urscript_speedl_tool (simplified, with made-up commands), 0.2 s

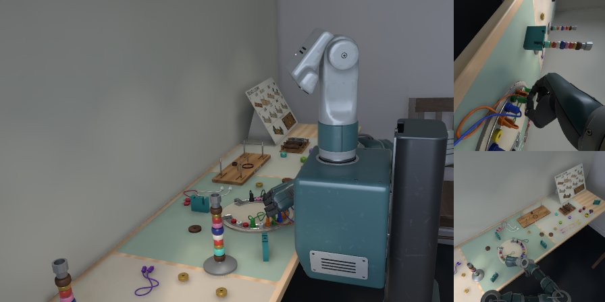R 94 653 1309, -56 66 50, -66 1 -75, 0, tips 15 40 106, 20 49 108, 7 45 64, -10 43 57, -22 41 52. Base. Camera 699, -2 32 95, 100 6 0

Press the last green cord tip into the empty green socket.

speedl(in_tool([0.012, -0.010, 0.001, 0.00, 0.00, 0.00]), a=5)
rq_move(255)
set_thumb([0.000, -0.010, 0.010])
set_index([0.001, 0.010, 0.010])
set_middle([0.000, 0.000, 0.000])
set_ring([0.000, 0.000, 0.000])
set_little([0.000, 0.000, 0.000])
set_base([0.000, 0.000, 0.00])
